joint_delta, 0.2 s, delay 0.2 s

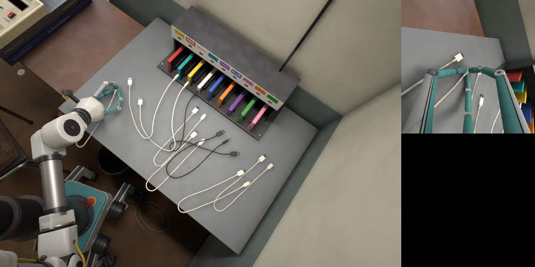R joints -15 10 -33 113 -33 -51 103, 501 -93 13, 80 3 -60, 33 -86 40, 5, tips 0 -10 198, 6 4 198, -7 5 198. Torso joints 464. Base. Camera 180 -464 841, 32 3 -95, 33 -94 8

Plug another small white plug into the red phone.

R500500500499500500500495t500505498i495496498m506494498 B500500500
